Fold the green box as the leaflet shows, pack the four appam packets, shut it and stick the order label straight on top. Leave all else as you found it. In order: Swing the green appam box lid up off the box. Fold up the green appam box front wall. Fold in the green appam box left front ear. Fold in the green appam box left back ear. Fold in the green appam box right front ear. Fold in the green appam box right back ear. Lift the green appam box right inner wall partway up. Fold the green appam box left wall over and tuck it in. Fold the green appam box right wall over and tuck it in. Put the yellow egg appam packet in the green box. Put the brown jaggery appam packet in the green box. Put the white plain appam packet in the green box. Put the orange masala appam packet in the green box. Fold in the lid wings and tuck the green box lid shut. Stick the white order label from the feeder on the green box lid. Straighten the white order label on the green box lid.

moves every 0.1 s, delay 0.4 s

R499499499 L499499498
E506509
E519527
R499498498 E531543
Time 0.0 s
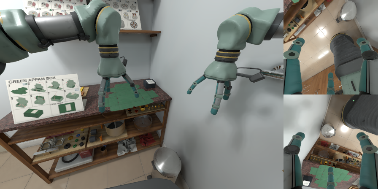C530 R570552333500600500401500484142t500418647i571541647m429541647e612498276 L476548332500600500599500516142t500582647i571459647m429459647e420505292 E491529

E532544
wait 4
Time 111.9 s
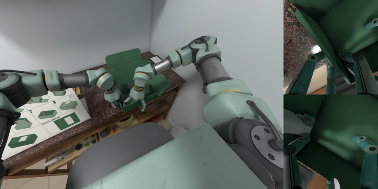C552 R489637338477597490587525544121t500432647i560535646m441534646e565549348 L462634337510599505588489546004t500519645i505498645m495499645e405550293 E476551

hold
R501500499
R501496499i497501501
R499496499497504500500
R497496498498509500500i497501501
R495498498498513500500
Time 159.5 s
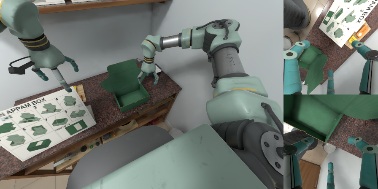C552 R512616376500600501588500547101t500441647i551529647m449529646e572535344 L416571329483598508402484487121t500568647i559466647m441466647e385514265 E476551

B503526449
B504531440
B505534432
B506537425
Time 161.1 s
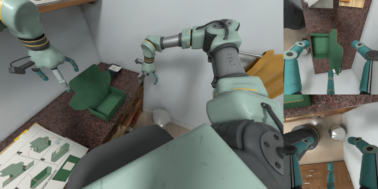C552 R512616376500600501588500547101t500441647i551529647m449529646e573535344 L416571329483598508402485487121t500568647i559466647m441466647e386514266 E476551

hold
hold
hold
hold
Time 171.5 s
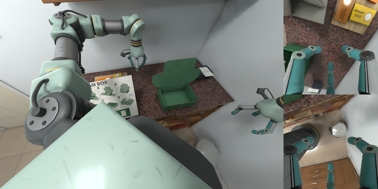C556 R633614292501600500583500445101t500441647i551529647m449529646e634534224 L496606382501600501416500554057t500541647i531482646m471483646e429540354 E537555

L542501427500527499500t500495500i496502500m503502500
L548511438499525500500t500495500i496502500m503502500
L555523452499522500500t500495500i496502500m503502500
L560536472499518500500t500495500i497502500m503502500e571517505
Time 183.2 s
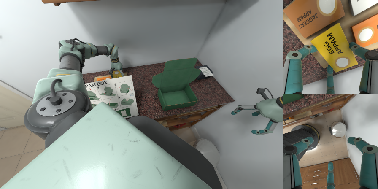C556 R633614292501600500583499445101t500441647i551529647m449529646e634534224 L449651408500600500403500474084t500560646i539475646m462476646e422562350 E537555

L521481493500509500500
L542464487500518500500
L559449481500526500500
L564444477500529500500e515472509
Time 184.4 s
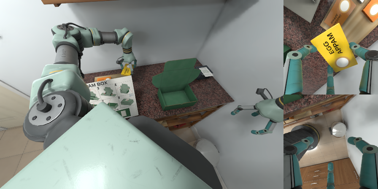C556 R633615292501600500583500445101t500441647i551529647m449529646e634534224 L480623395500600500403500524084t500560646i539476646m462476646e425549352 E537555

L548468435499530500500e531478506
L545481428499530500500
L543490423500529500500
L543497423500529500500
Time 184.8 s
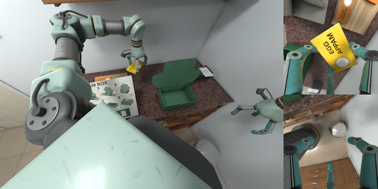C556 R633615292501600500583499445101t500441647i551529647m449529646e634534224 L496606381500600501415500553084t500560646i539476646m462476646e430540354 E537555

L547506429499528500500
L554517441499526500500
L561531461499522500500
L565542481499517499500
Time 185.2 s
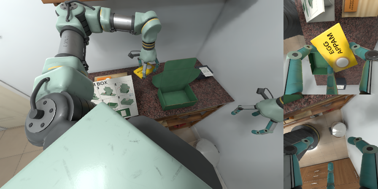C556 R633614292501600500583500445101t500441647i551529647m449529646e634534224 L511599360500600501437499577084t500560646i539476646m462476646e439534356 E537555

L567550497499513499500e571529499
L567553505500511499500
L566555509500511499500
L566555510501510499500
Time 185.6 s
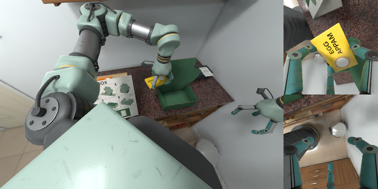C556 R633614292501600500583500445101t500441647i551529647m449529646e634534224 L528605343499600500460499592084t500560646i539476646m462476646e457535359 E537555

L566555511501510499500
L563553511501509499500
L546539508501507499500
hold
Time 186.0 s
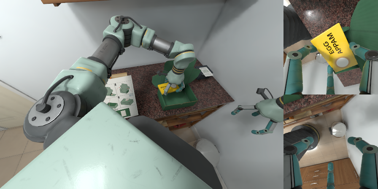C556 R633615292501600500583500445101t500441647i551529647m449529646e634534224 L549622344499600499472500596084t500560646i539476646m462476646e479544358 E537555

hold
hold
L498499501
hold
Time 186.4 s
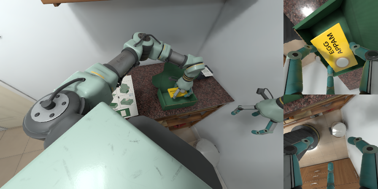C556 R632615292501600500583500445101t500441647i551529647m449529646e633534224 L567638347499600499482501598084t500560646i539476646m462476646e499556351 E537555

L499501500i499513499
L499513500
L499527500
L498539500
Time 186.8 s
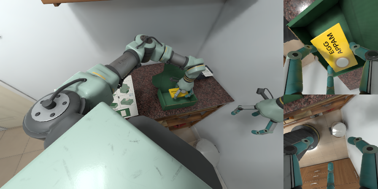C556 R632615292501600500583500445101t500441647i551529647m449529646e634534224 L568639347500600500482500598084t500560646i539476646m462476646e501557350 E537555

L498543500
L498543500
L498539500
L498532499
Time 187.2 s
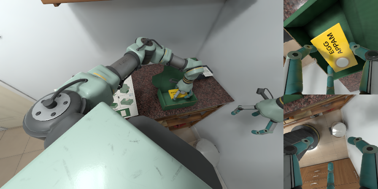C556 R632615292500600500583500445101t500441647i551529647m449529646e633534224 L568644347500600500482500598085t500560646i539476646m462476646e501560349 E537555

L498523499
L498514499
hold
hold
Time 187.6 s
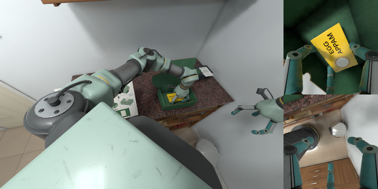C556 R632615292501600500583500445101t500441647i551529647m449529646e634534224 L568657348500600500482500598085t500560646i539476646m462476646e503569347 E537555

hold
hold
hold
Lt500490501i498505500m503505500
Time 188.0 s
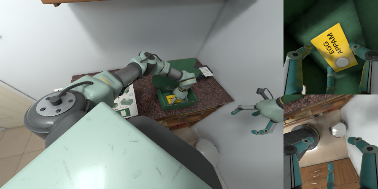C556 R632615292501600500583500445101t500441647i551529647m449529646e634534224 L568662347500600500482500598085t500560646i539476646m462476646e504573345 E537555

L499498500t500499500i500500501m500500501
Lt500501500i501499500m499499500
L499493499t500502500i503499500m497499500
L499471498t500503500i504499500m496499500
L498444498t500506500i512495500m488495500
L493423495t500513500i519491500m480491500
L486416491500499500500t500507500i515492500m483492500
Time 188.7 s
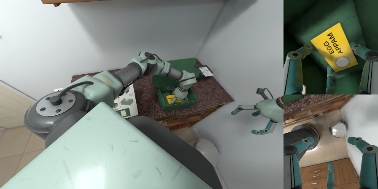C556 R633615292500600500583500445101t500441647i551529647m449529646e634534224 L569662348500600500482500598088t500563646i540474647m462475646e504573345 E537555

L475417485t500499500i508496499
L467420480
L460422476t500496500m499500500
L456424475
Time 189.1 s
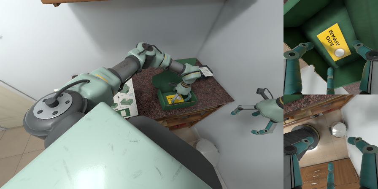C556 R632615292500600500583500445101t500441647i551529647m449529646e633534224 L568646347500600500482500598116t500573646i554468647m447468647e502565348 E537555

L453425478
L449430485
L443444505
L438460527
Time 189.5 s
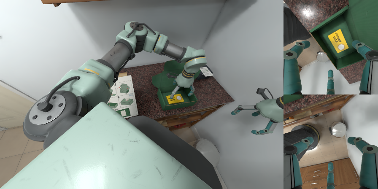C556 R633615292500600500583500445101t500441647i551529647m449529646e634534224 L559622341501600501481499598121t500569646i559466646m441466647e492548354 E537555

L436477547499499501500
L436488558
L437495563e436499499
L438497564e440500496
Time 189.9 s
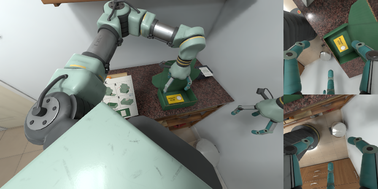C556 R633615292500600500583500445101t500441647i551529647m449529646e634534224 L543601338501600501481499598120t500569646i559466646m441466647e478533357 E537555

L438498564e447502494
L438499562e450503492
L435507557
L433518549501499500500
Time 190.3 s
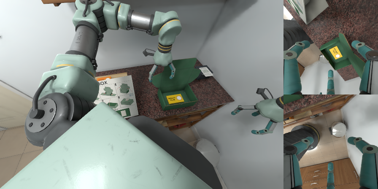C556 R633615292501600500583500445101t500441647i551529647m449529646e634534224 L524597356500600500480500598120t500569646i559466646m441466647e456530358 E537555

L432533534
L432546519
L433555507500499501500
L435559500
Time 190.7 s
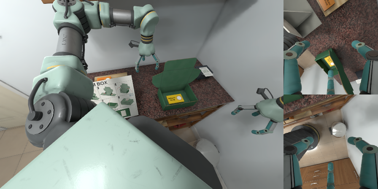C556 R633614292501600500583500445101t500441647i551529647m449529646e634534224 L505598375500600500480500598120t500569646i559466646m441466647e439531355 E537555

L436561498
L437561496501499500500
L438562492
L441562488
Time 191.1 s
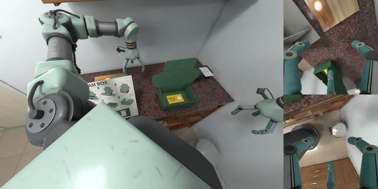C556 R633614292501600500583500445101t500441647i551529647m449529646e634534224 L484612382500600500479500598120t500569646i559466646m441466647e423539351 E537555

L452563485500499500500
L465559484e492515494
L479543488500499500500e500508500
L490524492e503504502
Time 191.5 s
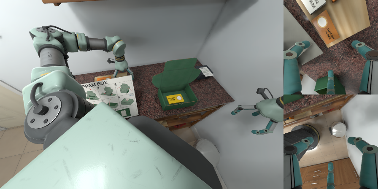C556 R633614292501600500583500445101t500441647i551529647m449529646e634534224 L465632381500600500479500598120t500569646i559466646m441466647e410548345 E537555

hold
hold
hold
hold
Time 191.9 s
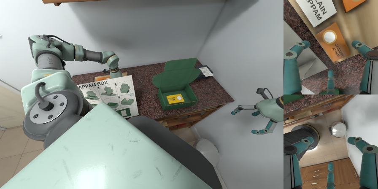C556 R633614292501600500583499445101t500441647i551529647m449529646e635534224 L454650377500600499478501598120t500569646i559466646m441466647e405554341 E537555

L500507498
L501515499500501500500
L501519499
L501519499
L501516498501501500500
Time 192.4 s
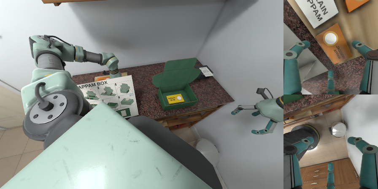C556 R633614292501600500583499445101t500441647i551529647m449529646e634534224 L453651377500600500478500597120t500569646i559466646m441466647e405554341 E537555

L500513498
L500509498
hold
hold
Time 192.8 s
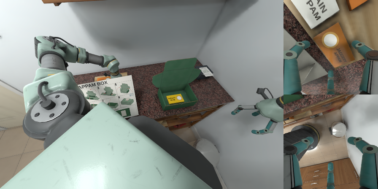C556 R633614292501600500583500445101t500441647i551529647m449529646e634534224 L453656377500600499478501598120t500569646i559466646m441466647e407555343 E537555

hold
hold
hold
Lt500496500i496503500m504502500
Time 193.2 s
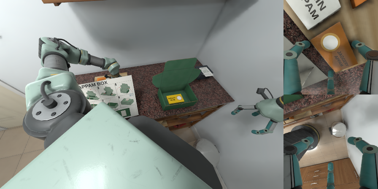C556 R633614292501600500583499445101t500441647i551529647m449529646e634534224 L453660377500600500479500598120t500569646i559466646m441466647e409557344 E537555

L500498499t500495500i495503500m504503500
Li495503500m504503500
Lt500496500i495503500m504503500
Li495503500m505502500
Lt500497500i495503500m505502500
L500498499t500496500i495504500m505503500
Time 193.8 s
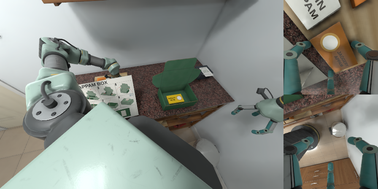C556 R633614292501600500583500445101t500441647i551529647m449529646e634534224 L453660377500600501479499598115t500566646i556468646m444467647e409557344 E537555

Li495504500m500501500
Lt500496500i495504500
Lt500496501i495504501
Lt500501501
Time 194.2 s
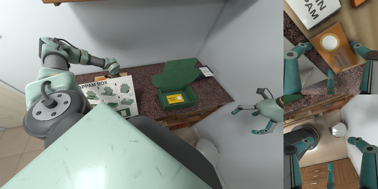C556 R633614292501600500583500445101t500441647i551529647m449529646e634534224 L453660377500600500479500598106t500563646i552469646m448469646e409557344 E537555

hold
hold
hold
Lt500495500i496505500m505503500
Lt500489500i489509500m512508500
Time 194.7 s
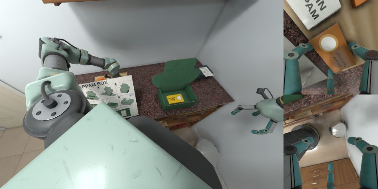C556 R633614292501600500583500445101t500441647i551529647m449529646e634534224 L453660377500600500479500598102t500560647i549469647m449470646e409557344 E537555

Lt500484499i482513498m519512499
Lt500485499m517512499
Lt500482498i485514497m514512498
Lt500481498i491514498m509512498
Lt500483499i492515499m507513499
hold
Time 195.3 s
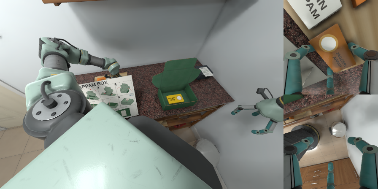C556 R633614292501600500583500445101t500441647i551529647m449529646e634534225 L453660377500600500479500598089t500557647i541471647m458472647e409557344 E537555

Li493516498m506514499
hold
Li494517498m506515498
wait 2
Li495517498m505514499
L500498499
L500493499i496517498m504514499
L501485500
L507464502
L516444504i497515499m502514499
L530431507
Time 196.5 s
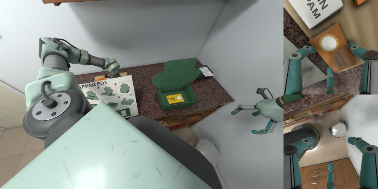C556 R633614292501600500583500445101t500441647i551529647m449529646e634534224 L453660377500600500479500598086t500558647i539473646m460474647e409557344 E537555

L543429509
L552430508e528477518
L557432505499501500500e536473522
L558432501
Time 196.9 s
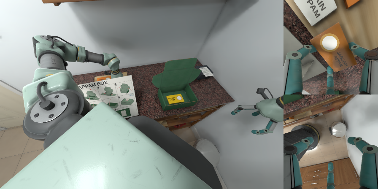C556 R633614292501600500583499445101t500441647i551529647m449529646e634534224 L456649378500600500479500598086t500559646i540475646m460475647e407554342 E537555

L558432497
L558431494500501500500
L558432491
L559438482
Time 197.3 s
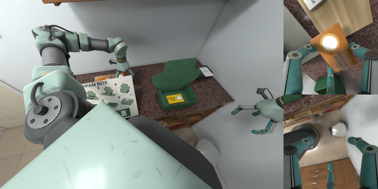C556 R633614292501600500583500445101t500441647i551529647m449529646e634534224 L472628381500600500479500598086t500559646i539475647m460475647e412548346 E537555

L560448472
L558466455
L554483441500501500500e544484509
L549497431e545492509
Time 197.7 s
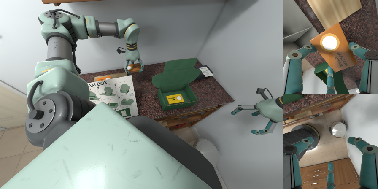C556 R633615292501600500583499445101t500441647i551529647m449529646e634534224 L490608380500600500480500598086t500560646i539475647m460475647e423539351 E537555

L547505427
L549513430
L554522439
L559534458
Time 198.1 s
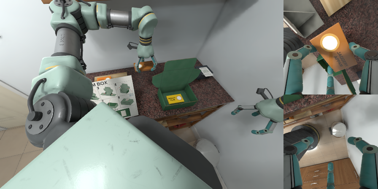C556 R633615292501600500583500445101t500441647i551529647m449529646e634534224 L508597366500600500480500598086t500560646i539475647m460475647e436531355 E537555

L564544477
L566551493
L566554503
L565555507
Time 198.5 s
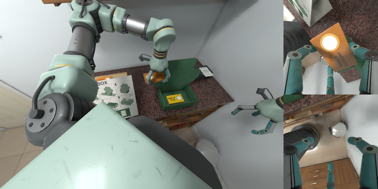C556 R633615292501600500583500445101t500441647i551529647m449529646e634534224 L524602346500600501481499598086t500560646i539475647m460475647e452531358 E537555

L565556509
L565556510501501499500
L562553510
L545538507
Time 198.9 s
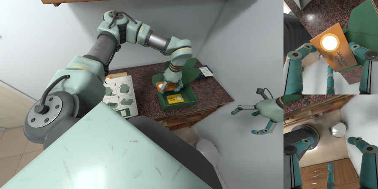C556 R633615292501600500583500445101t500441647i551529647m449529646e634534224 L544618343500600500481500598086t500560646i539475647m460475647e474540358 E537555

L525521504
L508507503
L500501502
hold
